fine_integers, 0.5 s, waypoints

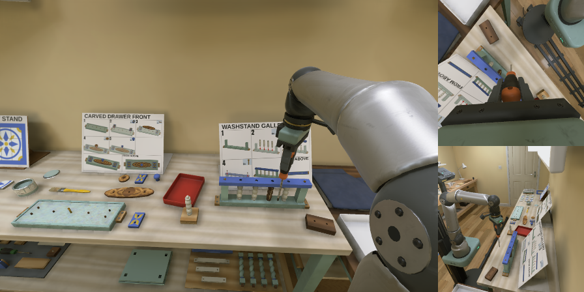R 451 -31 271, 0 0 -100, -79 62 0, 31. Camera 22 154 583, 86 3 -52, 4 -100 0
45056,-3145,27101,13767,-28222,-26,3147

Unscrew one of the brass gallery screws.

51087,-11828,31761,5136,-30976,-18,2181
